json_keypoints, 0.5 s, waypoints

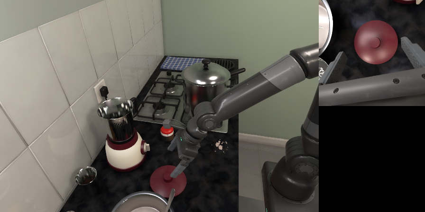R 511 163 125, 47 17 -87, 33 -94 0, 109. Camera 374 632 729, 27 -76 -59, -95 -29 -7
{"arm": {"points": [454.8, 143.0, 228.5, 489.8, 223.9, 124.5, 532.7, 101.9, 124.5]}}

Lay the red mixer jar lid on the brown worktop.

{"arm": {"points": [446.1, 140.2, 257.4, 480.6, 221.2, 153.1, 523.9, 98.6, 153.2]}}
